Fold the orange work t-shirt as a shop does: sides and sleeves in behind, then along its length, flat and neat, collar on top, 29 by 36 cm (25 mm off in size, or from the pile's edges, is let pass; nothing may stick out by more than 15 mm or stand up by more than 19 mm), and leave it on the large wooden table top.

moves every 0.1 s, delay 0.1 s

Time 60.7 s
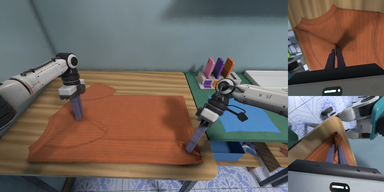C542 R544628312457579456446438442012e610550281 L423628350500596471502529596013e414555296 E502542

hold
R500499500500500500510 L500500500500500500509
R499498499
R498498498500500500522 L500500500500500500513
R497497498
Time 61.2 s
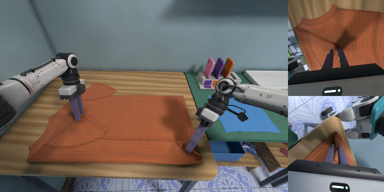C542 R543627312457579456446438442034e610550281 L423628350500596471502529596035e414555296 E502542

R497496498500500500506 L500499500500500500505
R498494498 L500498500
R499493498 L500496501
R502492501 L500494501
R505492505 L500492501
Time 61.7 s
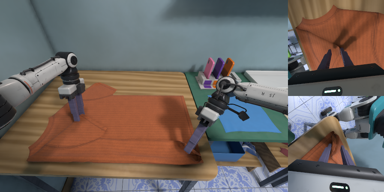C542 R543624311457579456446439442040e611549281 L423627351500596471502529596040e414554296 E502542

R507491508 L500488501
R508490509 L500485501
R509488510e498491503 L500481500
R510486510 L500479498
R509485509 L500479497e491488498
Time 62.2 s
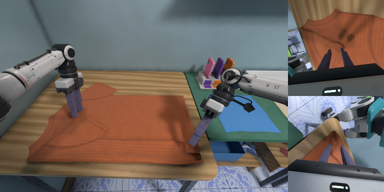C542 R548617316457579456446438442040e610545282 L424617351500596471502529596040e412550296 E502542

R507484507 L500480497e492488498
R505486504 L500485497
R503489503 L500490498
R501493502 L500494499
hold
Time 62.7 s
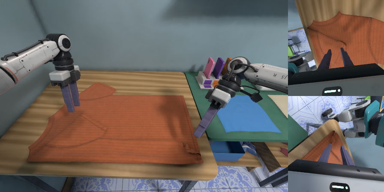C542 R550610319457579456446439442040e610542282 L423610349500596471502529596040e409547295 E502542

hold
hold
R499501498501500499495
R497501496502500497491
R496501495504500496500
R495501495505500496486
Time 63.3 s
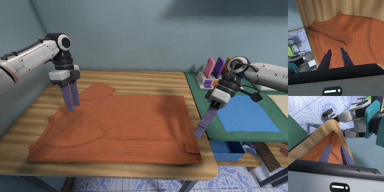C542 R549611318459580457445440441040e611542281 L423610349500596471502529596040e409546295 E502542

R495501495505501495500
R494502494505501494490
R493503493506501493500
R493503492507501492495
R493503492508500492500
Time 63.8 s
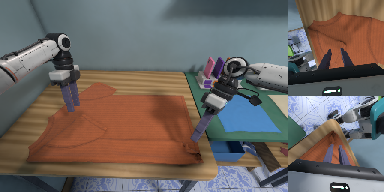C542 R546612315467588466439453436022e614538279 L423610349500596471502529596040e409546295 E502542

R492503492508500492495
R492504492508501492500
R493504493509501491497
R493504493509501491500
R493505493509501491500
